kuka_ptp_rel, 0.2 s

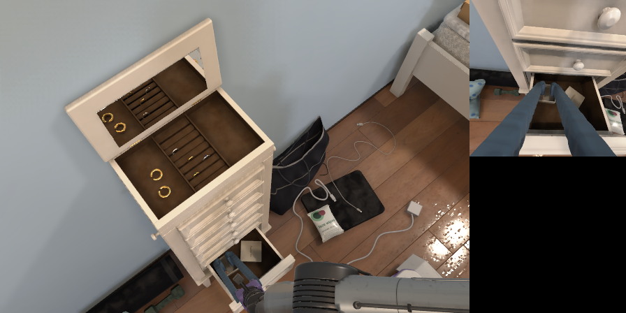R joints -45 114 58 58 -33 -11, 708 404 340, 61 -5 -79, -8 -100 1, 19. Torso joints 343. Camera 385 515 1912, 37 -23 -90, -62 -79 -5

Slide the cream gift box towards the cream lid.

PTP_REL {A1 0.06, A2 -0.04, A3 0.03, A4 -0.05, A5 0.02, A6 -0.01}
GRIP(23.0)
